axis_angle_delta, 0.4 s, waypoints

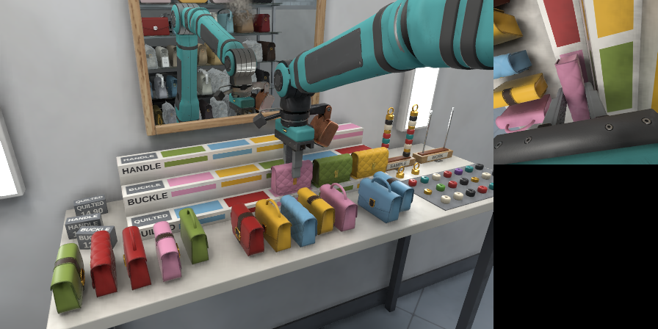R 732 -67 87, 0 0 -100, 100 -3 0, 30. Base. Camera 77 345 436, 84 -37 -40, -41 -91 -1

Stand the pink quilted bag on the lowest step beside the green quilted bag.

position: 0.0 0.1 -0.4; gripper: 4.2
base: 0.0 0.0 0.0
